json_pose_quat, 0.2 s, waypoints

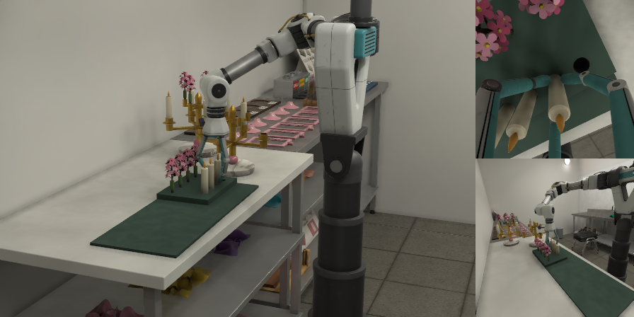R 489 -270 45, 0 0 -100, -87 -50 0, 18, tips 0 -13 200, 14 8 199, -15 9 200. Base. Camera -466 1800 728, 38 -89 -26, -92 -39 0
{"arm": {"position": [0.489, -0.270, 0.045], "rotation": [0.001, -0.865, 0.502, 0.001], "gripper": 0.018, "thumb": [0.000, -0.013, 0.200], "index": [0.014, 0.008, 0.199], "middle": [-0.015, 0.009, 0.200]}, "base": [0.000, 0.000, 0.000]}

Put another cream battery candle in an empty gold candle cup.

{"arm": {"position": [0.489, -0.269, 0.048], "gripper": 0.002, "thumb": [0.000, -0.001, 0.196], "index": [0.001, 0.001, 0.195], "middle": [-0.001, 0.001, 0.195]}}
